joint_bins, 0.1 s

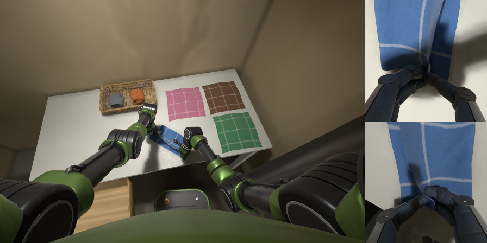R joints -23 3 70 29 -87 51, 404 -37 827, 17 -1 -99, 81 -57 14, 0, tips 0 -4 142, 12 6 145, -12 5 145. L joints -8 31 28 -11 -90 -27, 535 160 828, 6 -15 -99, -81 57 -14, 0, tips 0 5 142, 12 -7 146, -12 -4 144. Torso joints 828. Base. Head -3 62. Camera 99 -3 1814, 47 -2 -88, -5 -100 0

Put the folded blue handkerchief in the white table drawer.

128 128 128 128 128 128 0 128 128 128 128 128 128 128 128 128 128 128 128 128 128 128 0 128 128 128 128 128 128 128 128 128 128 128 128 128 128 128
